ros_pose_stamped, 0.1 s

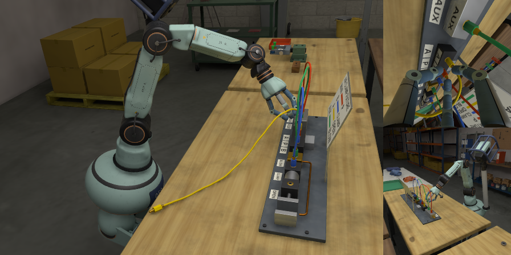R 566 81 105, 57 -23 -78, 78 -15 61, 23, tips 0 -18 146, 16 9 146, -19 12 147. Base. Camera 639 -1170 706, -30 84 -46, 95 30 -8
pose: {position: {x: 0.5659, y: 0.0808, z: 0.1047}, orientation: {x: 0.740, y: 0.587, z: 0.162, w: 0.285}}
gripper: {position: 0.0233}
thumb: {thumb_x: 0.0000, thumb_y: -0.0176, thumb_z: 0.1463}
index: {index_x: 0.0163, index_y: 0.0093, index_z: 0.1463}
middle: {middle_x: -0.0190, middle_y: 0.0122, middle_z: 0.1465}
base: {forward: 0.0000, left: 0.0000, turn_left: 0.000}

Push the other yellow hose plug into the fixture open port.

pose: {position: {x: 0.5248, y: 0.0724, z: 0.1308}, orientation: {x: 0.730, y: 0.615, z: 0.134, w: 0.265}}
gripper: {position: 0.0201}
thumb: {thumb_x: 0.0000, thumb_y: -0.0177, thumb_z: 0.1462}
index: {index_x: 0.0165, index_y: 0.0096, index_z: 0.1462}
middle: {middle_x: -0.0165, middle_y: 0.0099, middle_z: 0.1464}
base: {forward: 0.0001, left: 0.0000, turn_left: 0.000}
